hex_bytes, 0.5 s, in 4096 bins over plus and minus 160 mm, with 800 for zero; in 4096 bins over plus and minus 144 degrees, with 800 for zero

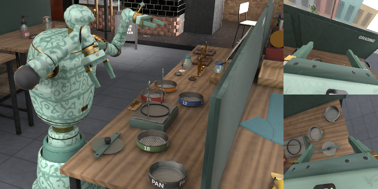R -144 508 1331, 46 86 -21, -43 1 -90, 110. L 104 406 2001, 88 16 -45, -45 -5 -89, 110. Base. Camera 888, 1 39 92, 100 -2 0

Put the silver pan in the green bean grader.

8008008008008008000007FE7FB8008008008000007ACB40825
